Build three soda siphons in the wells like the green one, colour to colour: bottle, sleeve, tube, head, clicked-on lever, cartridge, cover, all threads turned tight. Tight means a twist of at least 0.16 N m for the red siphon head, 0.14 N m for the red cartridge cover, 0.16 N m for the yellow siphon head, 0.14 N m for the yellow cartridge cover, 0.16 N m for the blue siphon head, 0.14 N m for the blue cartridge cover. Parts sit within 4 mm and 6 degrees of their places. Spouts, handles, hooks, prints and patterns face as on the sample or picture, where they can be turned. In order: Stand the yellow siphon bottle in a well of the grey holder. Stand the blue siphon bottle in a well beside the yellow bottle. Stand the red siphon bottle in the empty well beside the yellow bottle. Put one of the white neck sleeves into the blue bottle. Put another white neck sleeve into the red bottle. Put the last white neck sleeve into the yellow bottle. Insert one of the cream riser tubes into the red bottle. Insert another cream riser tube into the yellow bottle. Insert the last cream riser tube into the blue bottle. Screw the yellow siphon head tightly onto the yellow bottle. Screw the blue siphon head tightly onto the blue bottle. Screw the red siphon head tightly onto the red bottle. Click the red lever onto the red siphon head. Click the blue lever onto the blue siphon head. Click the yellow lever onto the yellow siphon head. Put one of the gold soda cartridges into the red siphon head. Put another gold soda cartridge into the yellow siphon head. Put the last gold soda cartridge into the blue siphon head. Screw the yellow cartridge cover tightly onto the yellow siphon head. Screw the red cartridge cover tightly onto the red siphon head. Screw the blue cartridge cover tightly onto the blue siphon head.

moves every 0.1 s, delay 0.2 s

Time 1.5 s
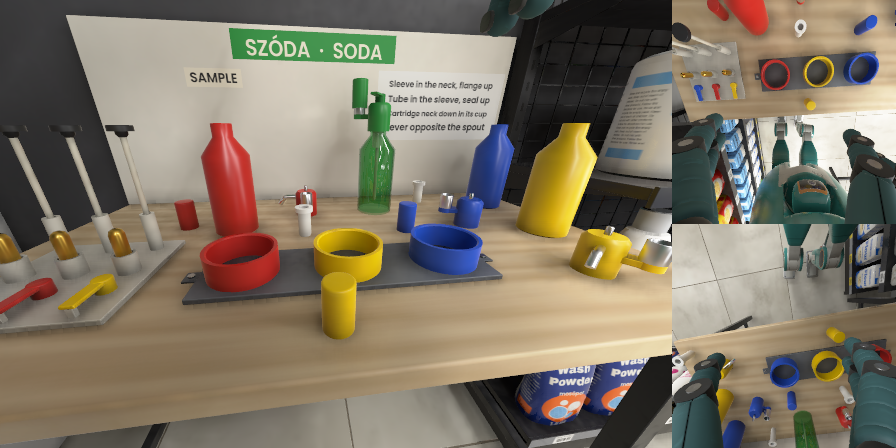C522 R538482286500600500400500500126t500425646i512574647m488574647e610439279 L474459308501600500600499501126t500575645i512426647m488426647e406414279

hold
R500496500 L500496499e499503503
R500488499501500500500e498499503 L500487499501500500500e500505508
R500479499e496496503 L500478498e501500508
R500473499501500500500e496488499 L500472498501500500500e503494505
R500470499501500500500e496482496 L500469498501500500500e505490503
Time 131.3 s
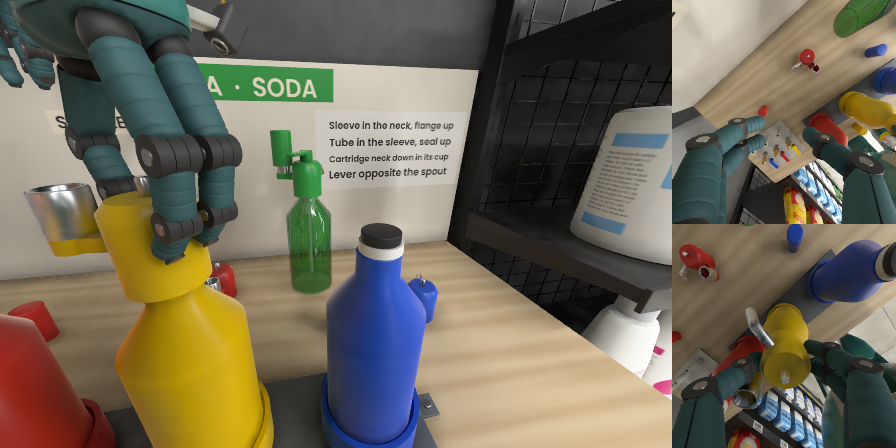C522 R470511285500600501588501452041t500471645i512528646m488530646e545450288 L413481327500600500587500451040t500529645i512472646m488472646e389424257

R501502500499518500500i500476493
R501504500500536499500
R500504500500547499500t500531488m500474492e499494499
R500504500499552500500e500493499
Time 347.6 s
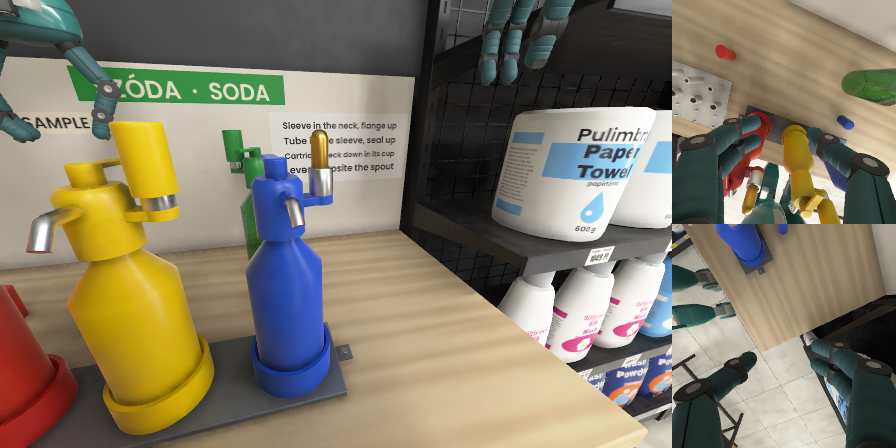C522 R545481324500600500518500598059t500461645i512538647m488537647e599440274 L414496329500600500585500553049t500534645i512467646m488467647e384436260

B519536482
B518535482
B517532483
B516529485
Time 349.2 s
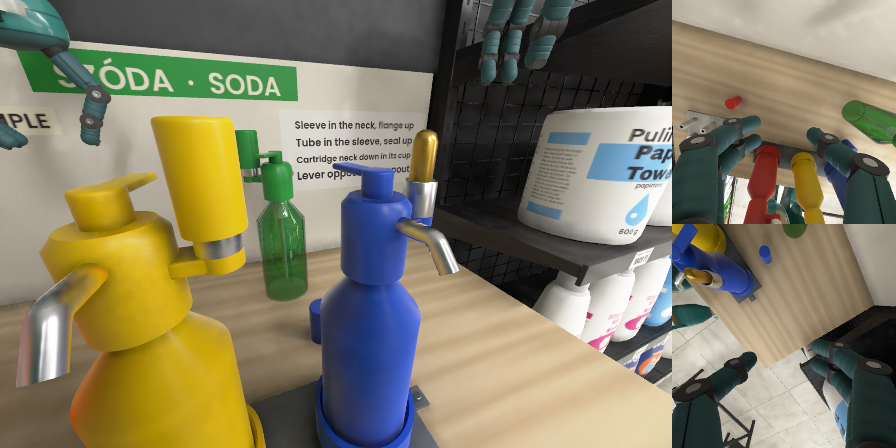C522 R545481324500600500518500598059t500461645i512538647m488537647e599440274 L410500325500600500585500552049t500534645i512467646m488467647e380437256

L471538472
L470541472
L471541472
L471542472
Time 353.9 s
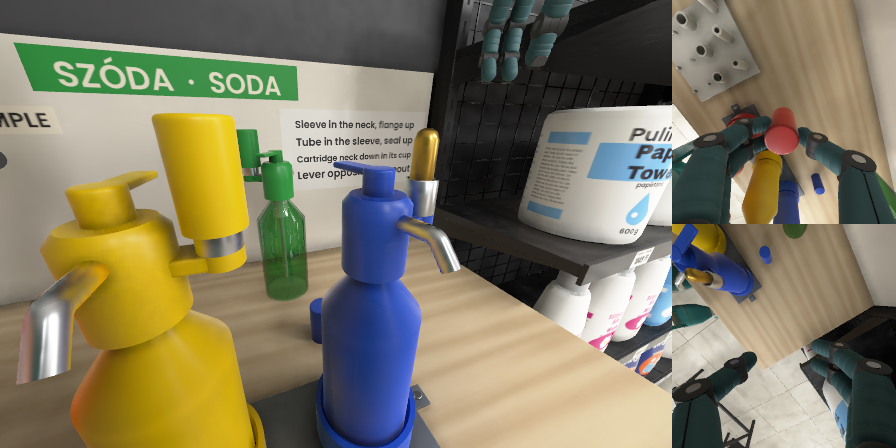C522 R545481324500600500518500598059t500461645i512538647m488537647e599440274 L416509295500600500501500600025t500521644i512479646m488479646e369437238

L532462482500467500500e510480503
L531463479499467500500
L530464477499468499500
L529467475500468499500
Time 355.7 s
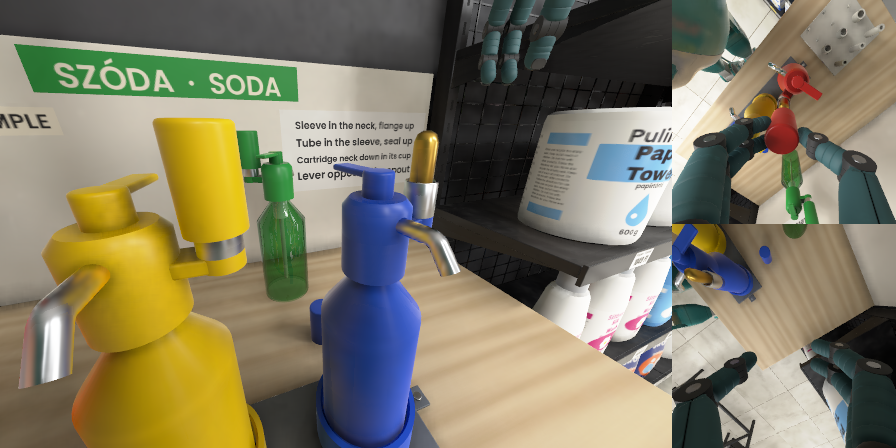C522 R545481324500600500518500598059t500461645i512538647m488537647e599440274 L446478272500600500412500547025t500521644i512479646m488478646e378422240

hold
L498507497
L497514494
L497516494
L499515497e498501498
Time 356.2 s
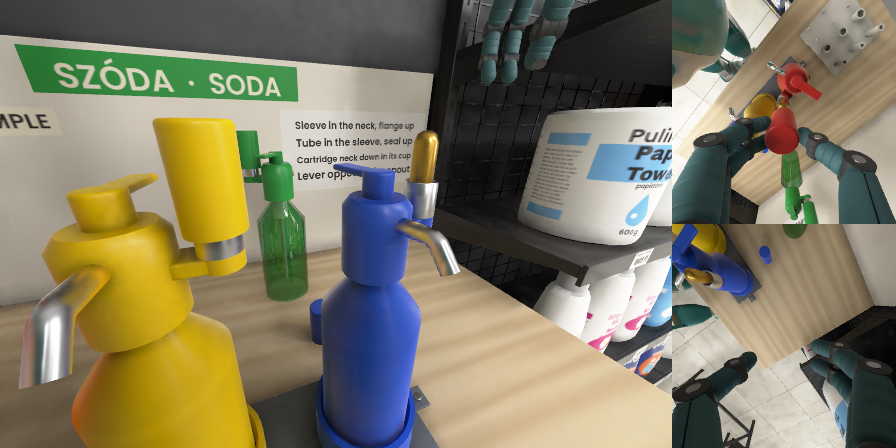C522 R545481324500600500518500598059t500461645i512538647m488537647e599440274 L445481271500600499412501547025t500521644i512479646m488478646e377423240

L500516499
L500518500
L500520500
L500519500
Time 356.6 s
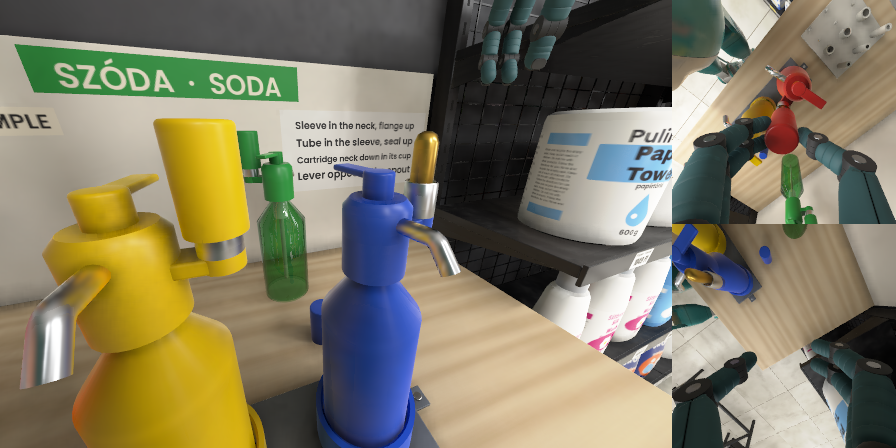C522 R545481324500600500518500598059t500461645i512538647m488537647e599440274 L444487271500600500412500547025t500521644i512479646m488478646e376425240

L500516500
L500512499
L500507500
L500504500
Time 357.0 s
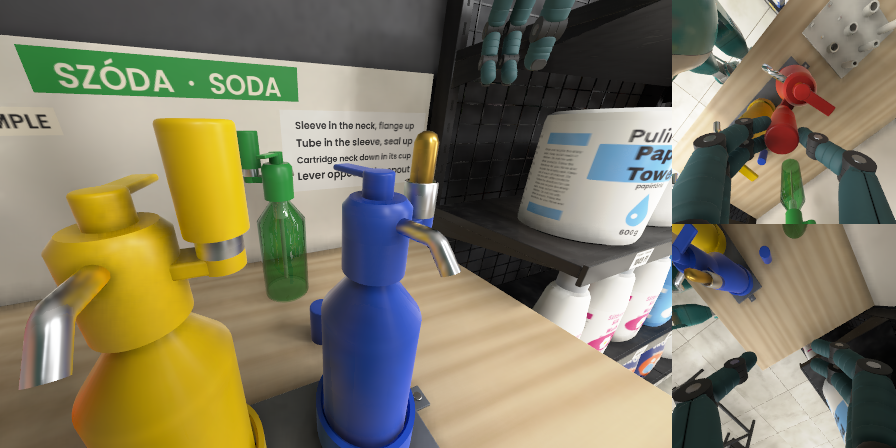C522 R545481324500600500518500598059t500461645i512538647m488537647e599440274 L444495270500600500412500547025t500521644i512479646m488478646e376427242

Lt500484494i500511497m500513496
Lt500481493i500513496m500515495
L499502500t500479491i500515495m500517494
Lt500478491i500516495m500518494
L499502500500504500500
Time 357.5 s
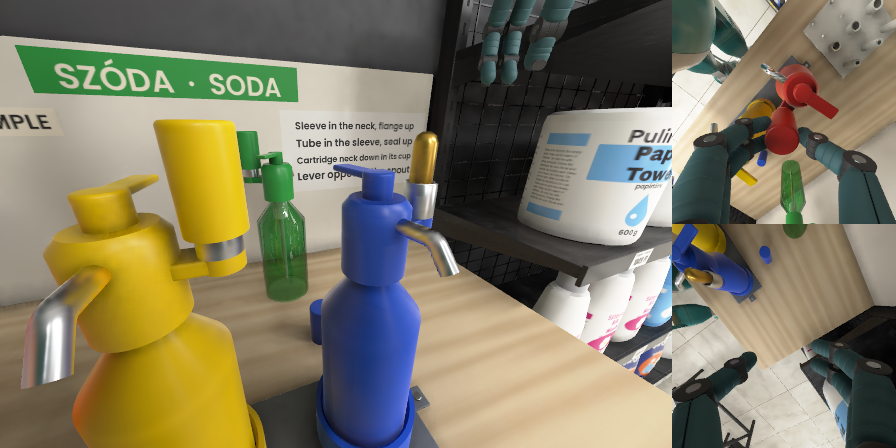C522 R545481324500600500518500598059t500461645i512538647m488537647e598440274 L444496271501600500412501547025t500521644i512479646m488479646e376427242

L500503500500519500500
L500504500500536500500
L500504500500548501500e501502504
L500504500500554501500e502501504
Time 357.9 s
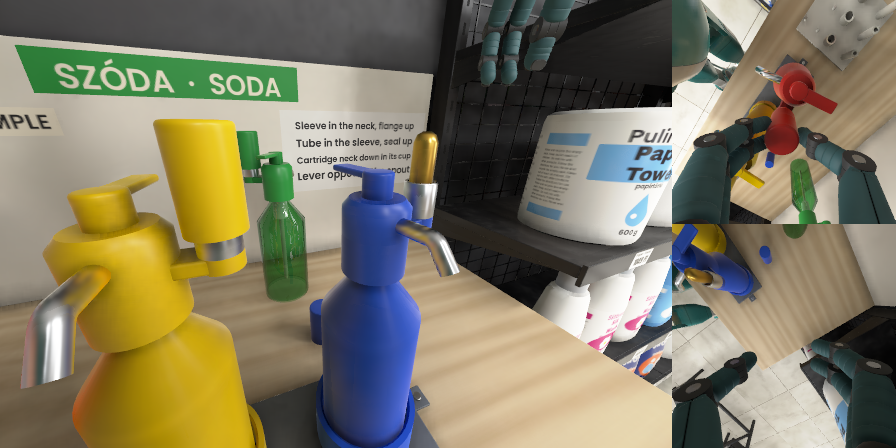C522 R545481324500600500518500598059t500461645i512538647m488537647e598440274 L445496271501600500427501569025t500521644i512479646m488479646e375428242

L500504500500556500500e500502502
L500504500500557500500
L500504500500556500500
L501504500500556500500
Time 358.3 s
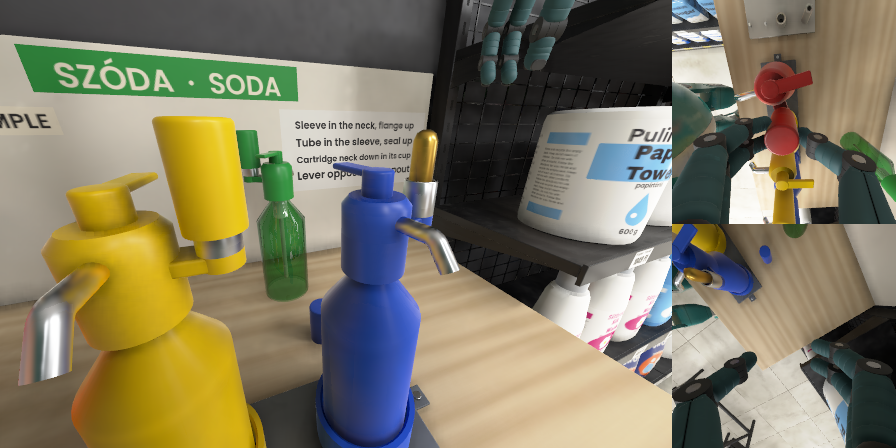C522 R545481324500600500518500598059t500461645i512538647m488537647e599440274 L445496271500600500499500600025t500521644i512479646m488479646e376428243

L500504500500556500500
L500504499500556500500e500503503
L500504499500556500500e500502502
L500504499500556500500e500503502
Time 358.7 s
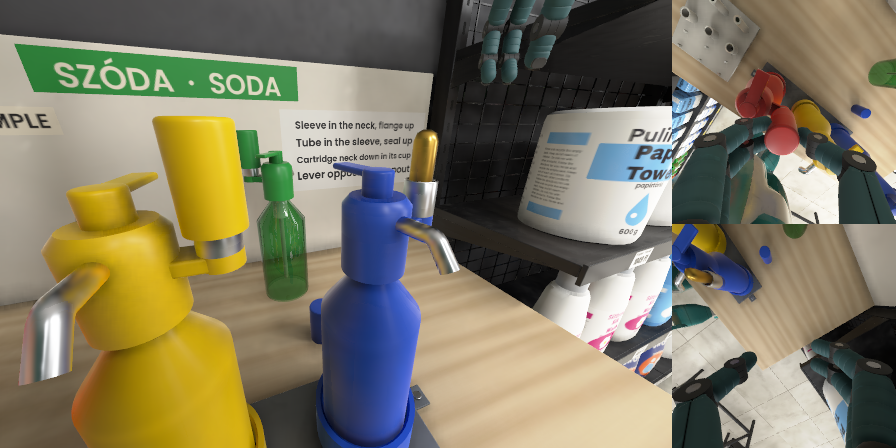C522 R545481324500600500518500598059t500461645i512538647m488537647e599441274 L445496271500600500578500562025t500521644i512479646m488479646e375431245

L500504499499556500500e499504503
L499503499499556500500
L499503499499556500500
L499504499500556500500
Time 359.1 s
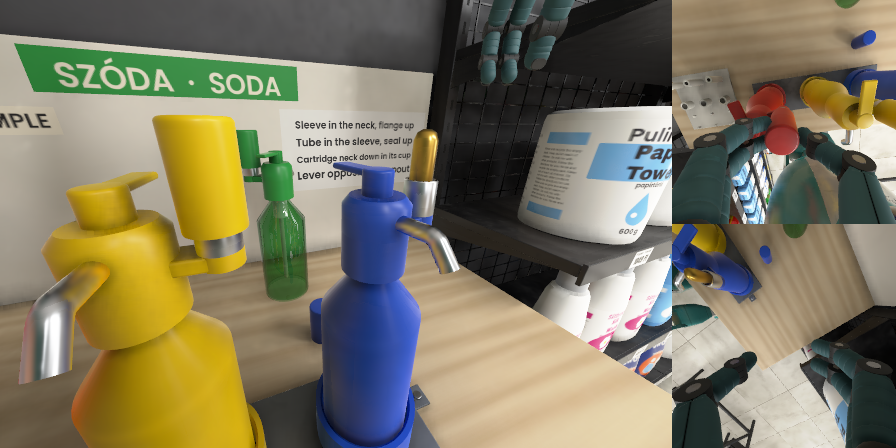C522 R545481324500600500518500598059t500461645i512538647m488537647e599440274 L445496270499600500600501495025t500521644i512479646m488479646e375431245

L499504500500556499500
L499503500499555499500e498505500
L499503500499556500500
L499504499500556500500e499503500
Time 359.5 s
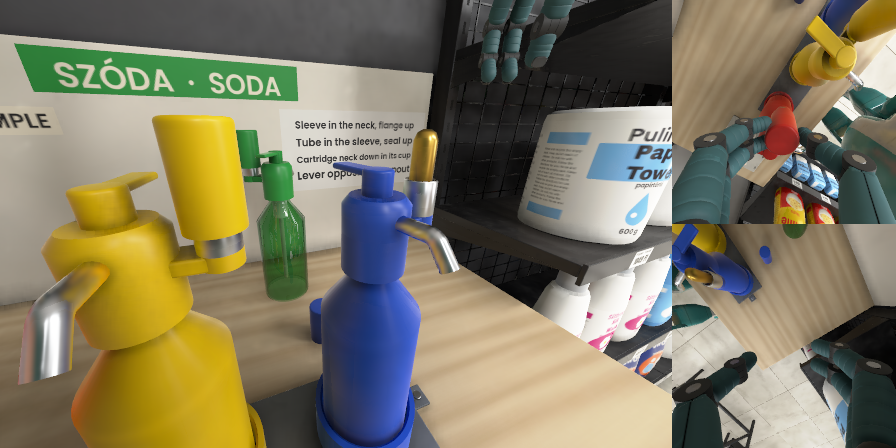C522 R545481324500600500518500598059t500461645i512538647m488537647e599440274 L445496270500600501557500418025t500521644i512479646m488479646e374434246

L498504499499555500500e498504500
L498503500499556500500e497505500
L498503500499557500500
L499503500500555500500
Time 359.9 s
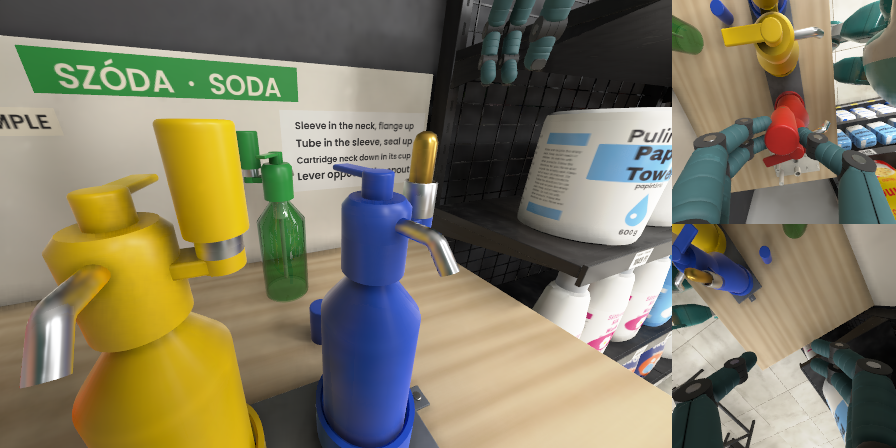C522 R545481324500600500518500598059t500461645i512538647m488537647e598441274 L445496270500600501490501401025t500521644i512479646m488479646e374435246

L499504501499551500500e499504502
L499504501499543500500
L499503500499526500500
L499503500500510501500
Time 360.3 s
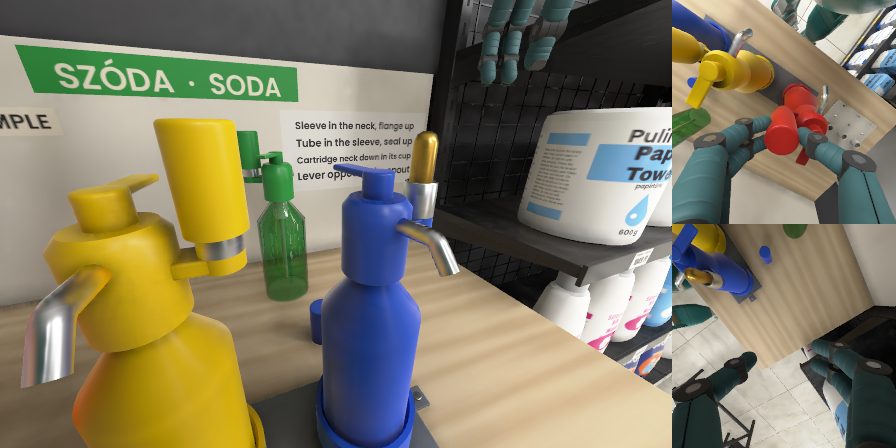C522 R545481324500600500518500598059t500461645i512538647m488537647e598440274 L445496270501600500423501436025t500521644i512479646m488479646e373437246

hold
hold
L499501500t500484494i500512496m500513496
L499500500499500500500t500494498i500504499m500505499
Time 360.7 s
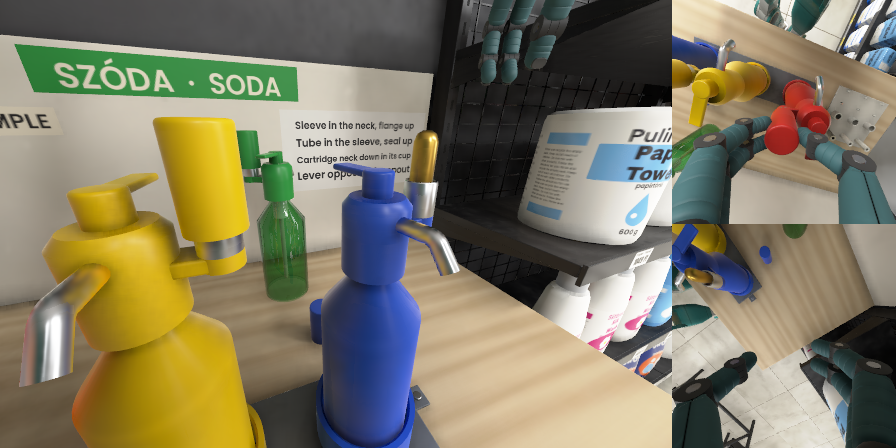C522 R545481324500600500518500598059t500461645i512538647m488537647e599440274 L445496270500600501421501439025t500521644i512479646m488479646e373437246

Lt500501500i500499500m500499500
L500500500500497500500t500502500i500498500m500498500
L500500500500483500500t500503500i500497500m500497500
L500500500500466500500t500503500i500496500m500496500
L501500500500455500500t500506500i500494500m500494500e502495499
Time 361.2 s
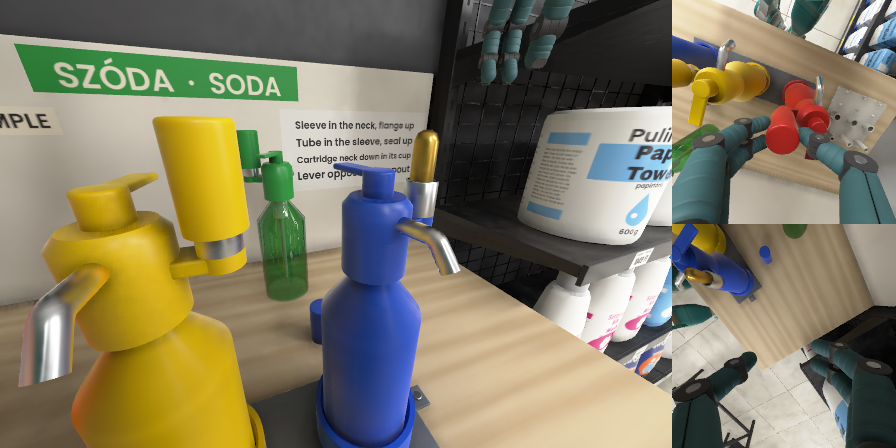C522 R545481324500600500518500598059t500461645i512538647m488537647e599440274 L444496270500600500427500431030t500524645i512477646m488476646e373437246

L501500500500450501500
L501499500500448501500t500504501
L501501500500448500500i500498501
L500500500500448500500e500494497
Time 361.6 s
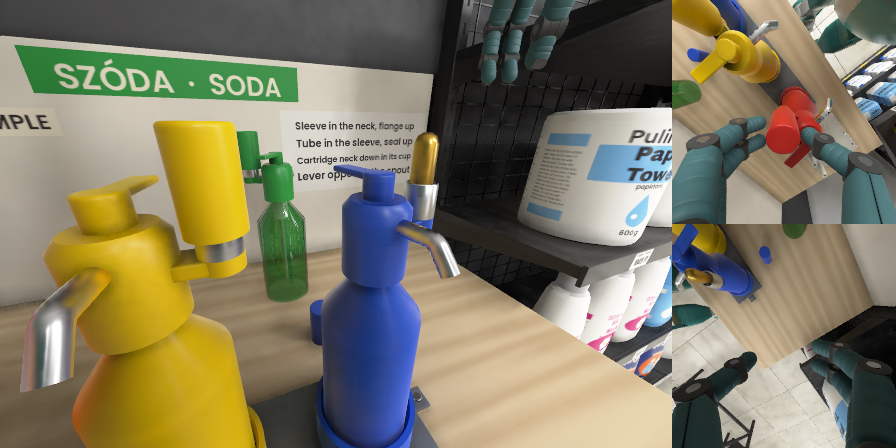C522 R545481324500600500518500598059t500461645i512538647m488537647e598441274 L445496270500600500480500402041t500529645i512471646m488471646e374436246

L500500500500448500500
L501500500500448500500
L501499500501448500500
L501500501500448500500e502494499
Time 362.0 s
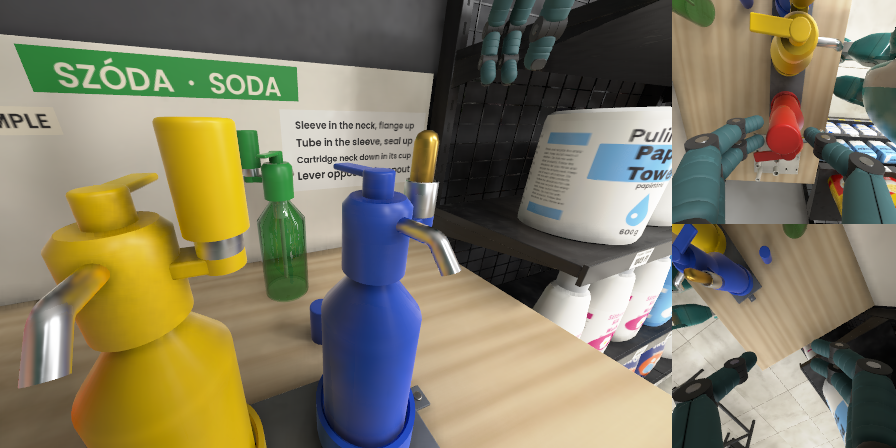C522 R545481324500600500518500598059t500461645i512538647m488537647e599440274 L445496270500600500554500416043t500531646i512470647m488471646e374434246

L500500501500447500500
L500500501500448500500
L500500501500448501500
L500500501500448501500e502494500
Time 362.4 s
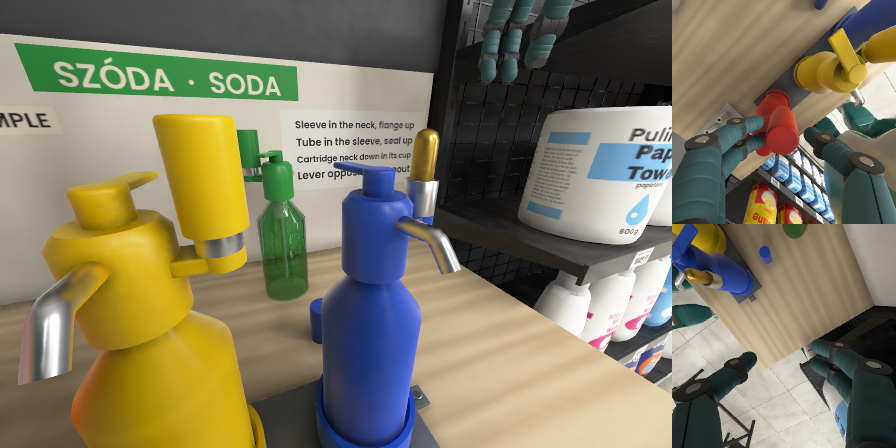C522 R545481324500600500518500598059t500461645i512538647m488537647e599440274 L445495270500600500597500477043t500531646i512470647m488471646e375432245

L500500501500448500500
L500500501501448500500
L499501500500448500500
L500500500500448500500e502495499
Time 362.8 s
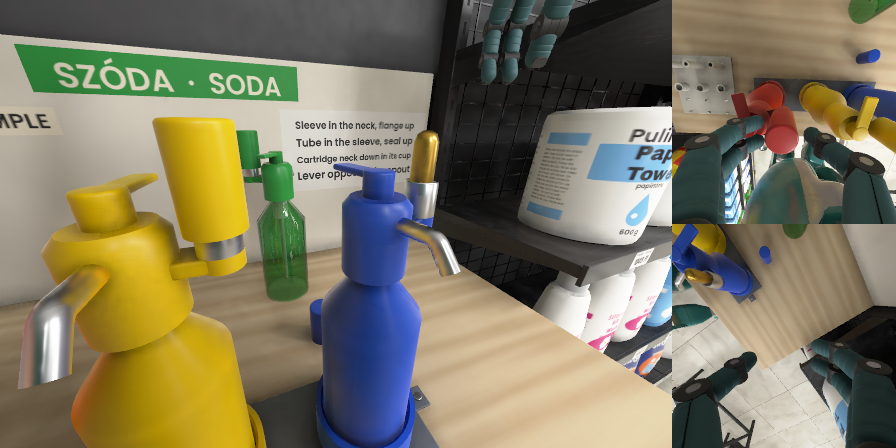C522 R545481324500600500518500598059t500461645i512538647m488537647e599440274 L445496271500600500586500552043t500531646i512470647m488471646e375431244

L500500500500448500500
L500500500500448501500
Re500500501 L499501500500448501500e502496498
L499500500500448500500
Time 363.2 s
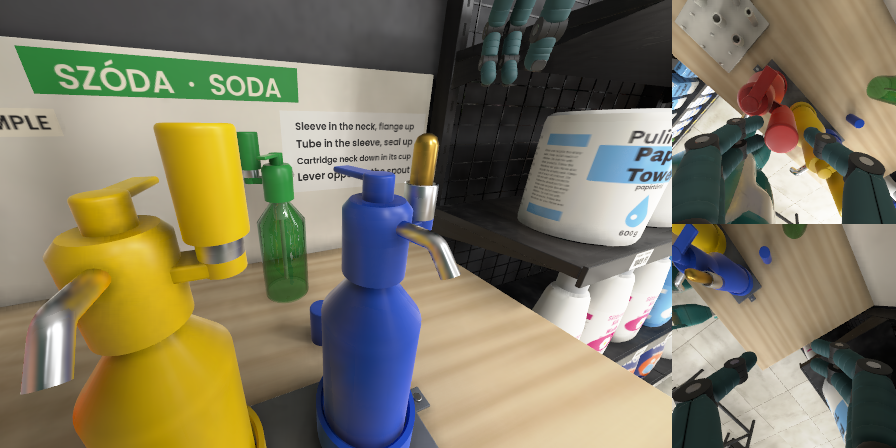C522 R545482324500600500518500598059t500461645i512538647m488537647e598441274 L445496271500600500526500597043t500531646i512470647m488471646e376430244

L499500500500448500500
L499500500500448500500
L500500500500449500500e501495497
L500500499500449501500
